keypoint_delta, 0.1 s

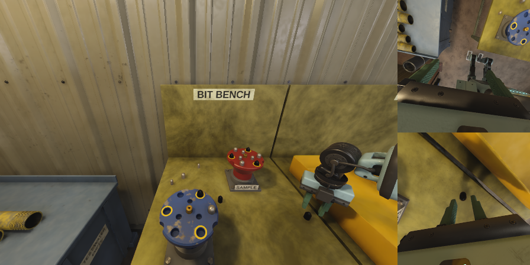R 388 419 306, 0 100 1, 78 0 -62, 33. L -296 89 86, 0 100 0, 100 0 0, 110. Base. Head 0 24. Camera 473, 0 41 91, 100 0 0

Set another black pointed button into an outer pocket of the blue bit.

R497513500 L500500500
